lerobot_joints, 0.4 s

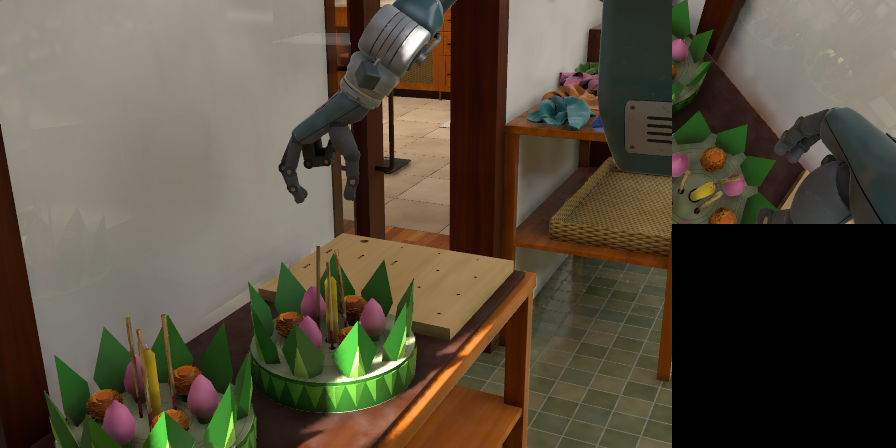R joints 107 31 -116 120 -124 59 -96, 489 12 263, -4 -1 -100, 95 30 -4, 52, tips 15 13 125, 24 80 126, 7 81 125, -9 40 66, -21 39 60. Torso joints 822. Base. Camera -68 937 601, 48 -81 -34, -87 -49 -4
{"j1.pos": 106.6, "j2.pos": 30.9, "j3.pos": -115.9, "j4.pos": 119.7, "j5.pos": -123.5, "j6.pos": 59.4, "j7.pos": -95.6, "grip.pos": 54, "thumb_x.pos": 15.0, "thumb_y.pos": 13.2, "thumb_z.pos": 124.6, "index_x.pos": 24.1, "index_y.pos": 80.3, "index_z.pos": 125.7, "middle_x.pos": 6.8, "middle_y.pos": 80.8, "middle_z.pos": 125.3, "ring_x.pos": -9.5, "ring_y.pos": 39.8, "ring_z.pos": 66.3, "little_x.pos": -21.4, "little_y.pos": 39.0, "little_z.pos": 59.6, "t1.pos": 821.9, "forward.pos": 0.0, "left.pos": 0.0, "turn_left.pos": 0.0}

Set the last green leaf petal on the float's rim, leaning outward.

{"j1.pos": 107.3, "j2.pos": 35.2, "j3.pos": -116.4, "j4.pos": 126.9, "j5.pos": -128.2, "j6.pos": 61.5, "j7.pos": -92.0, "grip.pos": 55, "thumb_x.pos": 15.4, "thumb_y.pos": 12.5, "thumb_z.pos": 124.6, "index_x.pos": 24.1, "index_y.pos": 80.4, "index_z.pos": 125.7, "middle_x.pos": 6.8, "middle_y.pos": 80.8, "middle_z.pos": 125.2, "ring_x.pos": -9.5, "ring_y.pos": 39.8, "ring_z.pos": 66.5, "little_x.pos": -21.3, "little_y.pos": 39.1, "little_z.pos": 59.7, "t1.pos": 821.9, "forward.pos": 0.0, "left.pos": 0.0, "turn_left.pos": 0.0}
